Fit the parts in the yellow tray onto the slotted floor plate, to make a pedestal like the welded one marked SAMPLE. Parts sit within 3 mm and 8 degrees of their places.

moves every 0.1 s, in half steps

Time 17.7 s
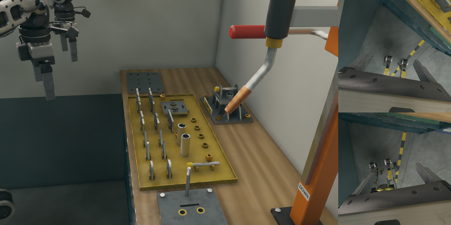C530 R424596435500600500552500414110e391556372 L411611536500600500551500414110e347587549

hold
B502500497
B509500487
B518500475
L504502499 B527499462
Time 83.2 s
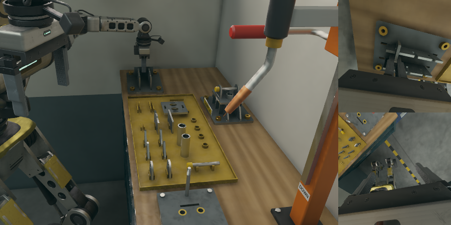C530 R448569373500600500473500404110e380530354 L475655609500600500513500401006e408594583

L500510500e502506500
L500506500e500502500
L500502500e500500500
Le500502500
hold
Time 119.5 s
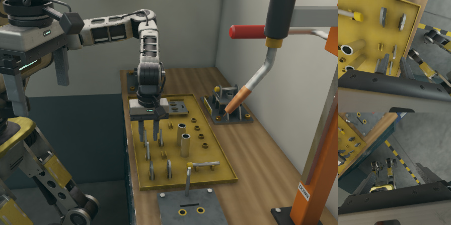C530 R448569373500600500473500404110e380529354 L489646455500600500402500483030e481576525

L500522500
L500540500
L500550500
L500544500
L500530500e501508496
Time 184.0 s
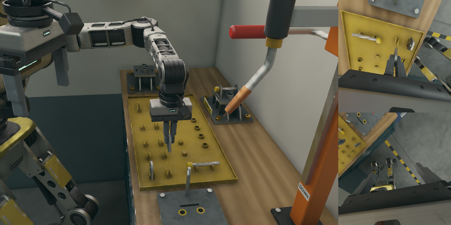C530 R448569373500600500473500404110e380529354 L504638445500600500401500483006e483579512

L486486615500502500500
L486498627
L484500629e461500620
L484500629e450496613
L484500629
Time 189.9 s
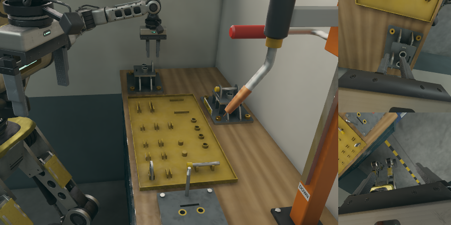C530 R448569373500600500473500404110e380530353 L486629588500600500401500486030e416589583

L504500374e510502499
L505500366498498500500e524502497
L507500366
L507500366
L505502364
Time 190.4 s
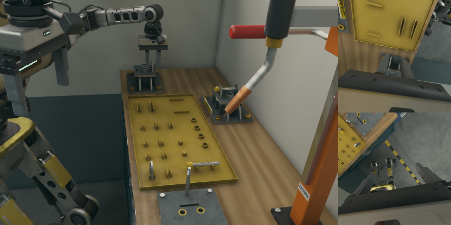C530 R448569373500600500473500404110e380530354 L488629553501600501401501485030e423588582

L505502364
L507500364498498500500
L507500364
L507500366e596476449
L507500366e597468439
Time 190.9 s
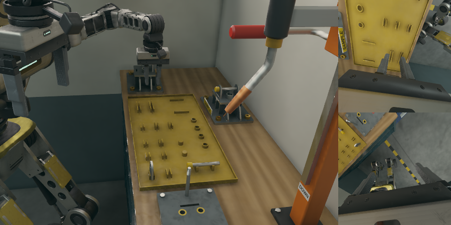C530 R448569373500600500473500404110e380530354 L489629516500600501401500484030e446583573

L507500366
L507500366
L505500366498498500500
L507500366
L507500366
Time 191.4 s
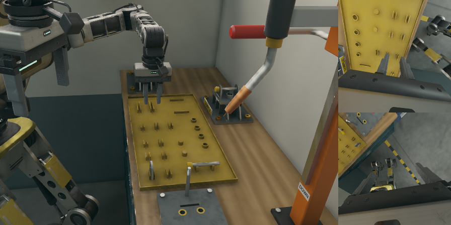C530 R448569373500600500473500404110e380530354 L491629480500600500401500484030e471577549

L507500364e557482380
L507502366
L507504368500498500500
L507518378
L505536397
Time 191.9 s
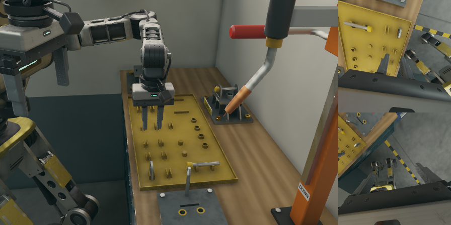C530 R448569373500600500473500404110e380530353 L492631444500600501402500483030e482575515

L505556427
L505568459e503532459
L506562481e502528482
L503544496e501520494
L500526500e500512502
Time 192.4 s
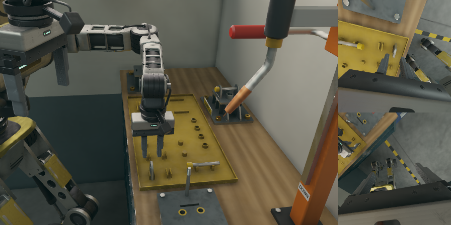C530 R448569373500600500473500404110e380529353 L492645433500600501402500483030e483583504

Le500504502
hold
hold
hold
L502510500
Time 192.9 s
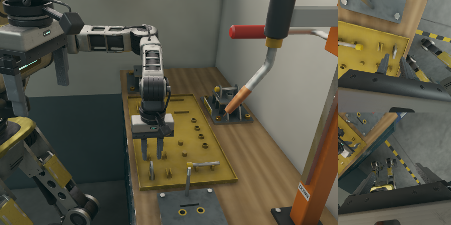C530 R448569373500600500473500404110e380529353 L492647433500600500402500483030e483583504

L502520500
L500534500
L500544500
L500538500
L500526500
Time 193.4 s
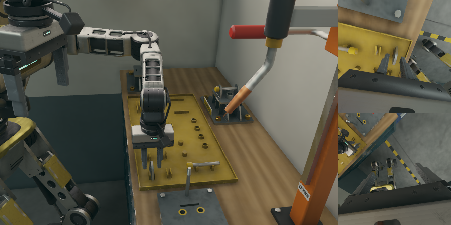C530 R448569373500600500473500404110e380529353 L493655433500600500401500483030e483588503

L500512500
hold
L500500500
hold
L500500500500500500470
hold
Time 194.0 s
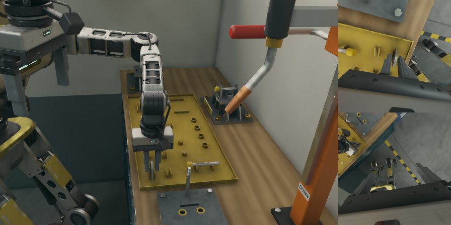C530 R448569373500600500473500404110e380529353 L493657433500600500401500483005e483589503

hold
hold
L500498500
L500482500
L500460502
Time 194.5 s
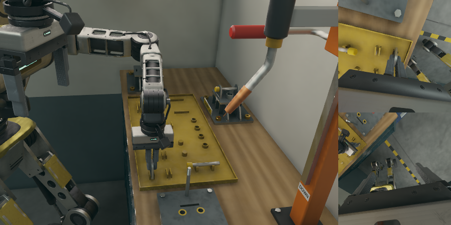C530 R448569373500600500473500404110e380529353 L493654433500600500401500483005e483588503

L499432510e500458516
L499416522
L494426547
L492450576500502500500
L489476604
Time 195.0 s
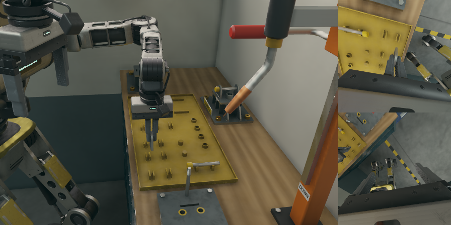C530 R448569373500600500473500404110e380530354 L491637446501600500401501484005e482579515

L487492623e477494620
L486500629e465498621
L484500629e453506621
L484502631e439510621
L484502631e426506614
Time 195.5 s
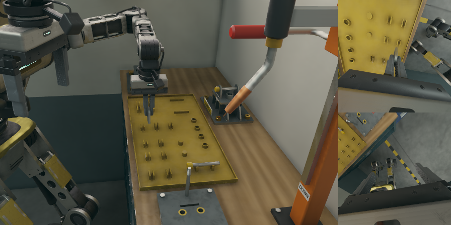C530 R448569373500600500473500404110e380530353 L487637481501600499401501484005e471579548

L482500631502502502500
L482500631
L482500631
L482502629
L480502630500502500500
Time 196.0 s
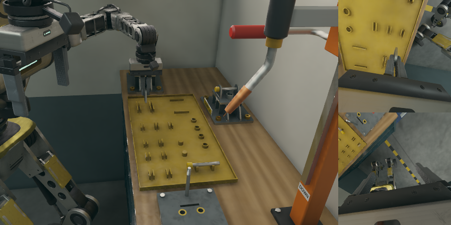C530 R448569373500600500473500404110e380530353 L482637517500600500401500485005e444584574

L480500632
L480500632
L478500630
L476500630e403520512
L476500630502502500500e414522505
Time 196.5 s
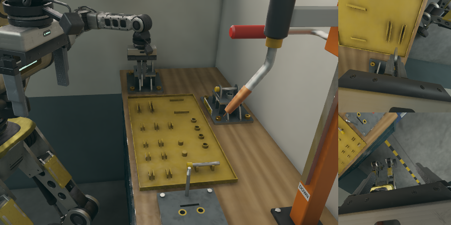C530 R448569373500600500473500404110e380530353 L476637552500600499401500485005e414590583

L476502630e429518499
L476502630e445510497
L476500628e455510496
L476498624
L479500607
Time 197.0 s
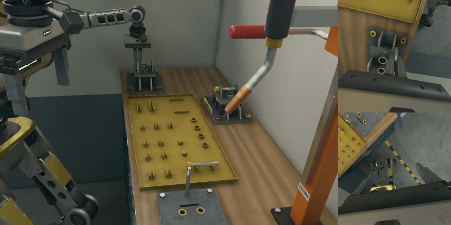C530 R448569373500600500473500404110e380529353 L469637586500600499401500486005e399593582

L485500585
L493500553
L498502529
L500508512
L500512502
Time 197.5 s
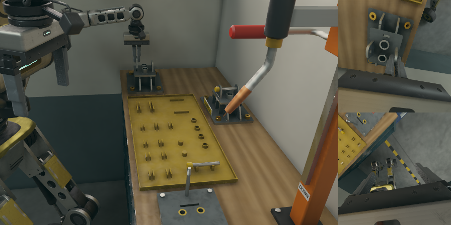C530 R448569373500600500473500404110e380530353 L468638597500600500401500486005e397592582

L500508500
L500502500
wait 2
L500502500
L500506500
L500508502
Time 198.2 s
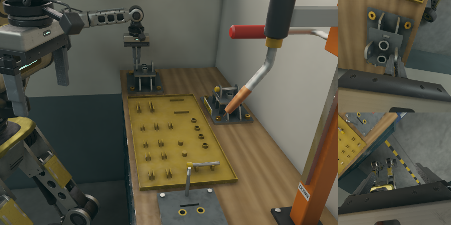C530 R448569373500600500473500404110e380530353 L468640597500600500401500486005e397592582

L500508502
L500508500
L498504498
hold
L496502501
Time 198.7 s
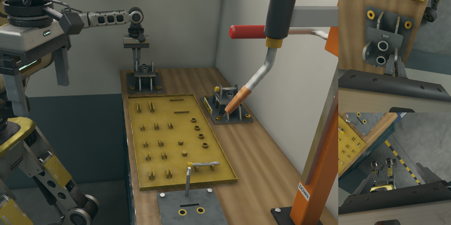C530 R448569373500600500473500404110e380530353 L467641597500600500401500486005e397592582

L498502500e502508500
L500504500
L502506500
L502506500
L500504500
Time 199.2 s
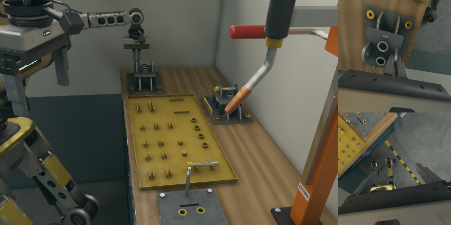C530 R448569373500600500473500404110e380530353 L468642597500600500401500486005e397593582

L500502500
hold
hold
L500500500500500500534
hold
hold
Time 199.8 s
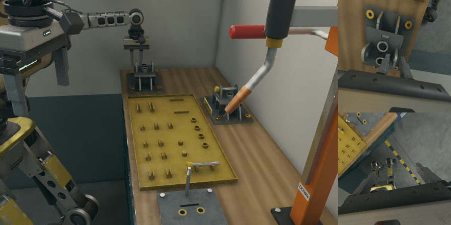C530 R448569373500600500473500404110e380530353 L468643597500600500401500486026e397593582

hold
L500490500
L500472500
L505456489500498500500
L509444473500494500500
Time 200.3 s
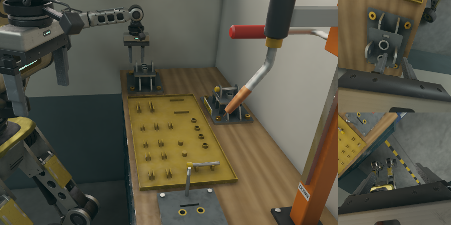C530 R448569373500600500473500404110e380530353 L468639597500600500401500486039e398593582

L517452447500486500500e519484504
L528476418500478502500e525482505
L537496392500470502500
L541500378500462500500
L544500371498458498500
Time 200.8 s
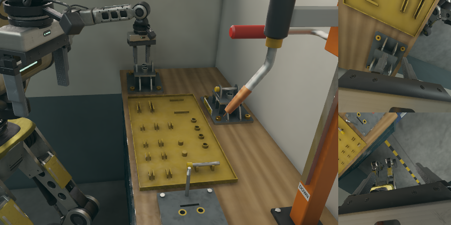C530 R448569373500600500473500404110e380530354 L476631572500600501407500463039e406589583

L544500371498456500500
L544500371498454500500
L544500371500454500500
L544500369500454500500
L546500369498454500500e610486462
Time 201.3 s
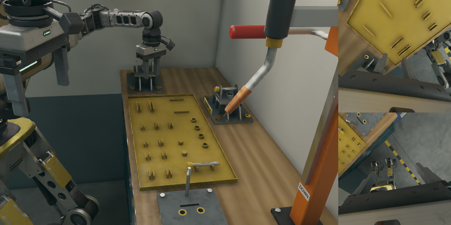C530 R448569373500600500473500404110e380530354 L488631537500600501431501428039e432587580

L544502371498454500500e609482450
L544502373498452498500e605484440
L544500371500452498500e604486428
L544498371500454500500
L544498371498454500500
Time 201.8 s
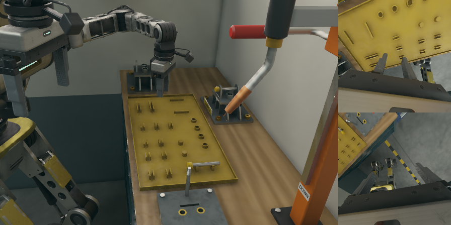C530 R448569373500600500473500404110e380530354 L500631501500600501468501405039e461582561

L544500371498454498500
L546500371500456498500
L546500371500458498500e560492384
L544504373500464498500e547492379
L544512373498472498500e536496372
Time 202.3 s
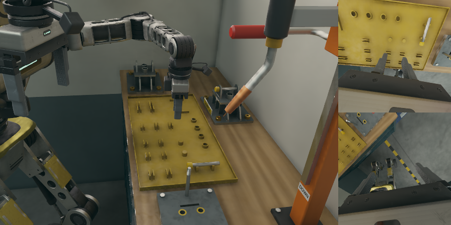C530 R448569373500600500473500404110e380530353 L510631469500600501504501400039e480580530

L543530382498480498500
L538552400500488498500
L527570428500494498500
L517578460
L510570485
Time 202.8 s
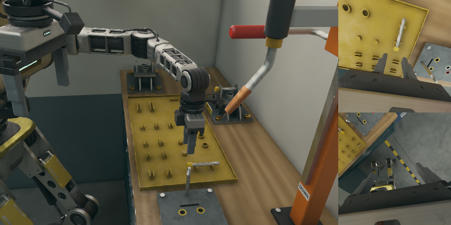C530 R448569373500600500473500404110e380530354 L519646441500600501517501401039e483587503

L506550497
L504526501
hold
L500502502
hold
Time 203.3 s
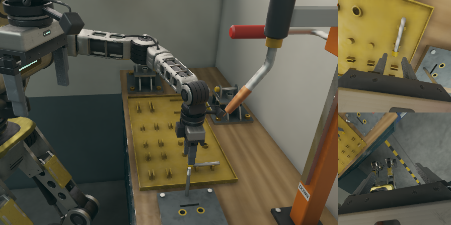C530 R448569373500600500473500404110e380530354 L520652441500600500517500401039e483591502

hold
L500508500
L500518500
L500530500
L500536500
